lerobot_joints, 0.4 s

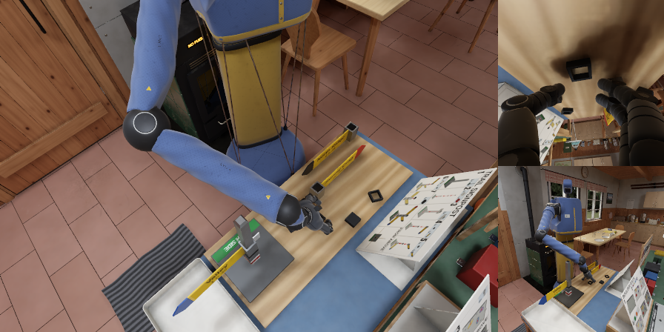R joints 67 27 -100 75 -51 18 -54, 751 1 821, -23 52 -82, -97 -23 13, 57, tips 0 -40 177, 15 39 178, -15 39 179. Torso joints 922. Base. Camera 1137 -293 1922, -52 8 -85, 30 95 -10
{"j1.pos": 67.2, "j2.pos": 26.8, "j3.pos": -100.4, "j4.pos": 74.6, "j5.pos": -50.8, "j6.pos": 17.9, "j7.pos": -54.1, "grip.pos": 37, "thumb_x.pos": 0.0, "thumb_y.pos": -40.5, "thumb_z.pos": 176.7, "index_x.pos": 15.2, "index_y.pos": 38.7, "index_z.pos": 178.5, "middle_x.pos": -15.2, "middle_y.pos": 38.7, "middle_z.pos": 178.5, "t1.pos": 921.7, "forward.pos": 0.0, "left.pos": 0.0, "turn_left.pos": 0.0}

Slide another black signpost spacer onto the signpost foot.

{"j1.pos": 66.6, "j2.pos": 26.2, "j3.pos": -101.0, "j4.pos": 73.0, "j5.pos": -50.4, "j6.pos": 18.5, "j7.pos": -55.5, "grip.pos": 36, "thumb_x.pos": 0.0, "thumb_y.pos": -39.5, "thumb_z.pos": 176.7, "index_x.pos": 15.2, "index_y.pos": 38.4, "index_z.pos": 178.5, "middle_x.pos": -15.2, "middle_y.pos": 38.5, "middle_z.pos": 178.6, "t1.pos": 921.6, "forward.pos": 0.0, "left.pos": 0.0, "turn_left.pos": 0.0}
